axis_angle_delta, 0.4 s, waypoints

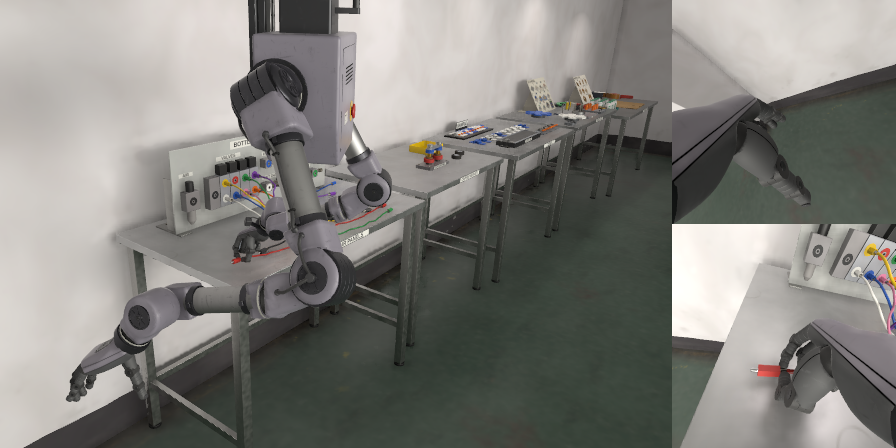R 276 -313 24, 24 26 -93, 66 -75 -4, 0, tips 15 36 108, 21 52 110, 5 44 66, -11 40 59, -27 38 54. L 311 391 64, 0 0 -100, -100 0 0, 96, tips 15 12 123, 26 -105 124, 5 -106 125, -16 -106 122, -40 -102 103. Base. Camera -229 1215 764, 12 -93 -36, -99 -14 2

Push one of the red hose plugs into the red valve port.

right position: 0.4 -3.0 5.0; rotation: 0.01 -0.05 -1.00 30.7; gripper: 0.1; thumb: 0.1 0.8 -0.3; index: -0.1 -0.9 -0.5; middle: 0.0 0.1 -0.4; ring: 0.0 0.2 -0.3; little: 0.0 0.1 -0.2
left position: -0.1 0.1 0.0; rotation: 0.88 0.45 0.13 0.1
base: 0.0 0.0 0.0
